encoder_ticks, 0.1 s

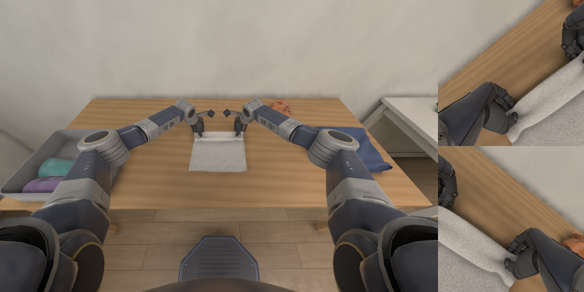R joints 16 73 -88 47 65 -55 34, 666 -101 829, -19 8 -98, 98 7 -19, 8, tips 16 38 123, 20 61 125, 4 60 125, -12 57 122, -28 58 109. L joints 17 73 -88 48 65 -55 35, 662 99 828, -19 -7 -98, -98 7 19, 9, tips 16 -37 122, 21 -61 124, 4 -61 124, -13 -59 122, -28 -60 109. Torso joints 569. Base. Head 0 52. Camera 110 0 1423, 62 0 -79, 0 -100 0
2235,2876,1051,2584,2793,1424,2433,8,16,38,123,20,61,125,4,60,125,-12,57,122,-28,58,109,2240,2877,1046,2598,2790,1422,2442,9,16,-37,122,21,-61,124,4,-61,124,-13,-59,122,-28,-60,109,569,0,0,2048,2047,2636

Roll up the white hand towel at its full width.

2286,2868,1026,2681,2712,1463,2522,0,16,49,119,20,53,123,4,56,123,-12,55,121,-28,57,109,2288,2869,1021,2693,2708,1459,2531,0,16,-47,118,21,-55,123,4,-58,123,-13,-59,122,-28,-59,109,569,0,0,2048,2048,2636
